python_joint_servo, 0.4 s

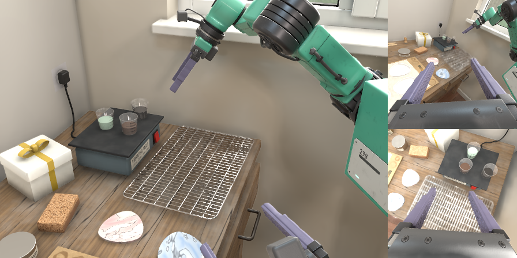R joints 132 -9 96 120 87 77 -94, 395 -502 263, 56 -8 -83, -28 -95 -10, 72. L joints 38 43 -10 90 -59 86 -34, 449 116 327, 7 -97 -21, -91 -15 38, 80. Torso joints 687. Camera 594 457 687, -22 -84 -50, -97 25 0
right.servo_j([2.303, -0.151, 1.683, 2.086, 1.527, 1.347, -1.635])
right.gripper.move(0.072)
left.servo_j([0.660, 0.752, -0.167, 1.568, -1.032, 1.502, -0.601])
left.gripper.move(0.080)
torso.move(0.687)

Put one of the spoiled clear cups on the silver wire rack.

right.servo_j([2.082, -0.084, 1.805, 1.794, 1.608, 1.105, -1.235])
left.servo_j([0.660, 0.752, -0.166, 1.569, -1.031, 1.503, -0.601])
